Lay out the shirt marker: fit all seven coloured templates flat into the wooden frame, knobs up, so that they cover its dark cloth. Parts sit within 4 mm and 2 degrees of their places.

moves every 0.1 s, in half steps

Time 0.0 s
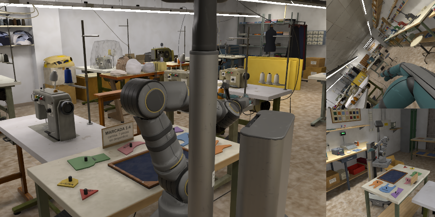C515 R562560515480491598597513521080t513490603i518589604m503590605e487540418

R499500503
B500497498
B501488494
B502476487
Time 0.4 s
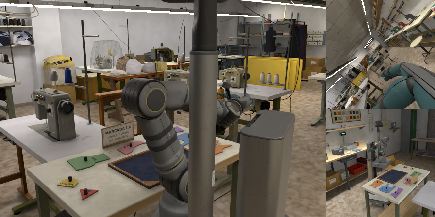C515 R563560516480491598597513521080t513490603i518589604m503590605e488540419

B502463480
B502452474
B503443469
B504436465
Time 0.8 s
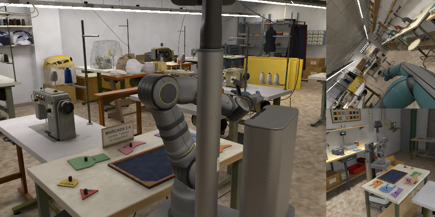C515 R580560531488491599598513513080t513490603i518589604m503590605e496540437

B503431462
B503428461
R501500502 B503428461
B503431462
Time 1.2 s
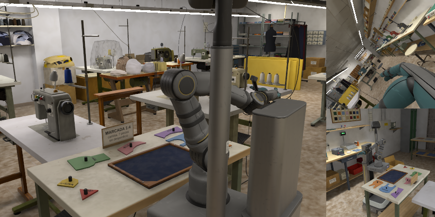C515 R604560550499491600599513503080t513490603i518589604m503590605e510540465

B503436465
B503442469
B503451474
B502461479
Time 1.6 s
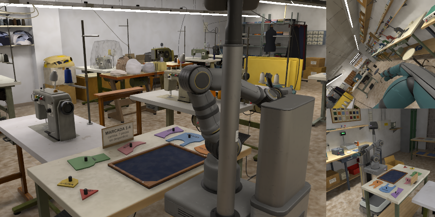C515 R624560563507491599599514495080t513490603i518589604m503590605e524540487

B502474485
B501486492
hold
hold
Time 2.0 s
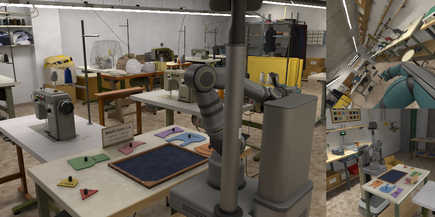C515 R629560565509491599599513492080t513490603i518589604m503590605e529540493

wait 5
Ri501500500m501500500
Ri502500500
Rm502500500
hold
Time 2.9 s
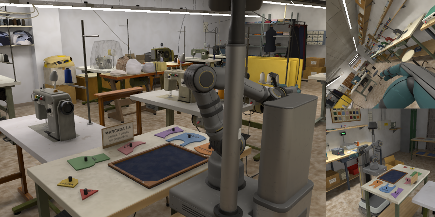C515 R629560565509491599599513493080t513490603i520589604m505590605e529540493

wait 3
R498500505t500503501i500494501m500496500
Rt500509501i500488501m500491500
R496500506t500511501i500486501m500488500
Rt500512500i500488500m500488500
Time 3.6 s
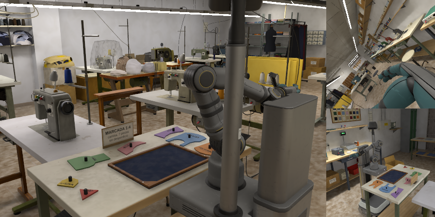C515 R628560565509491599599514492070t513497605i520578606m505582605e529540493

Rt500511500i500496500m500488500
Rt500505500i500496500m500495500
Rt500505500i500497500m500495500
Rt500508500i500496500
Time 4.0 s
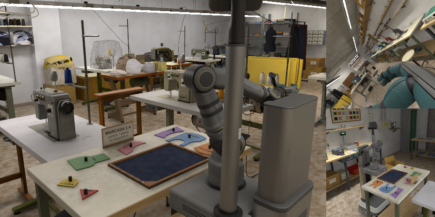C515 R628560565509491599599513492053t513506605i520572606m505572605e529540493

Rt500502500i500499500
R500500504t500506500i500497500m500496500
Rt500499500i501500500m500499500
Rt500499500
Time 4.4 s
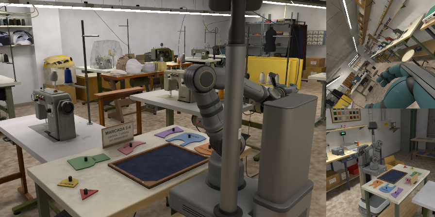C515 R628560565509491599599514492045t513511605i520569606m505569605e529540493

Ri500501500m500501500
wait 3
R496496510497496499500
R491492530494488496500
R480486562490476491500
